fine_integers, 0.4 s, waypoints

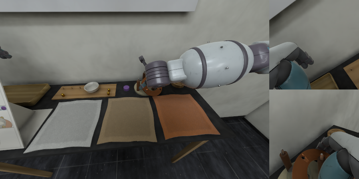R 701 -147 58, 47 28 -84, 43 -90 -6, 119, tips 20 -14 150, 30 135 149, 5 135 152. L 659 557 259, 0 0 -100, -100 0 0, 119, tips 21 13 152, 30 -130 154, 6 -130 154. Base. Head -5 42. Camera 261 -7 418, 74 -6 -67, -9 -100 0
70076,-14704,5779,-27837,-6128,-8063,11900,2033,-1406,15039,3021,13520,14901,518,13488,15190,65916,55736,25880,22213,-22206,-8,11900,2138,1349,15194,2994,-12957,15361,580,-13009,15449,0,0,0,-872,7333

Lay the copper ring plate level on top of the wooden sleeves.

70124,-14999,6693,-28295,-5867,-7197,11410,2148,388,15419,2921,12812,15005,644,12442,15358,65867,55741,25909,22214,-22208,1,11900,2138,1349,15194,2994,-12957,15361,580,-13008,15449,-1,1,0,-872,7333
